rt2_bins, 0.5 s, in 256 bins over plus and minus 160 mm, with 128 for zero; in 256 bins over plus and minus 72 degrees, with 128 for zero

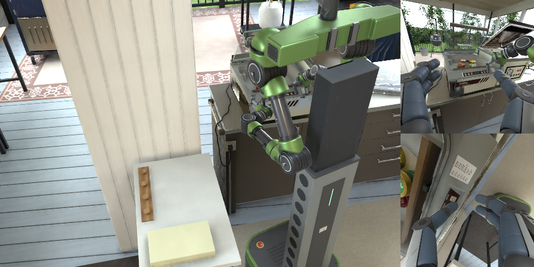R 490 -305 1064, 25 -7 -97, -91 -37 -20, 32, tips 0 -26 146, 12 23 147, -12 23 146. L 341 40 1230, 82 -57 0, -57 -82 0, 100, tips 0 59 145, 12 -57 147, -12 -58 147. Base. Camera -1020 975 2336, 72 -30 -63, -42 -91 -5

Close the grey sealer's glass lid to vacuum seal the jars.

0 130 129 135 128 128 128 187 128 126 128 128 130 128 128 130 128 128 128 128 128 128 128 52 128 128 128 128 128 128 128 128 128 128 128 128
